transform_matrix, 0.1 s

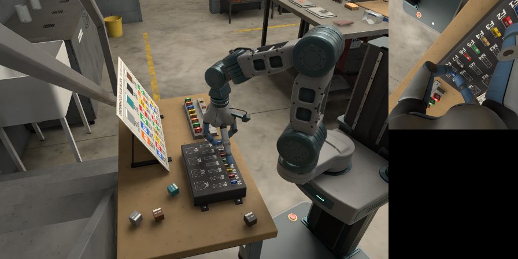R 355 -225 81, 0 0 -100, 96 -28 0, 12, tips 0 -15 157, 125 0 137, 0 16 157, -124 0 138. Base. Camera 760 437 745, -33 -71 -62, -89 46 -5
matrix: 0.275 0.961 -0.001 0.355 0.961 -0.275 0.002 -0.225 0.001 -0.002 -1.000 0.081; gripper: 0.012; thumb: 0.000 -0.015 0.157; index: 0.125 0.000 0.137; middle: 0.000 0.016 0.157; ring: -0.124 0.000 0.138
base: 0.000 0.000 0.000

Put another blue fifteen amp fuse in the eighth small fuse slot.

gripper: 0.000; thumb: 0.000 0.004 0.145; index: 0.125 0.000 0.136; middle: 0.000 -0.018 0.132; ring: -0.126 0.000 0.136
